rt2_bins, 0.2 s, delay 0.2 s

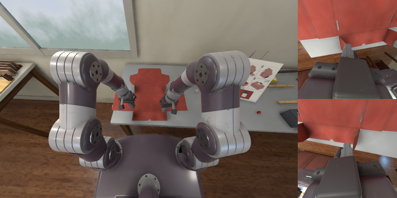R 331 -102 96, -4 18 -98, 24 -95 -19, 0. L 358 108 97, -4 -25 -97, -25 -94 25, 0. Base. Head 0 57. Camera 9 -1 720, 55 0 -84, 0 -100 0

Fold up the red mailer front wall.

0 126 151 120 119 119 191 146 155 116 122 128 107 66 255 128 128 128 128 128
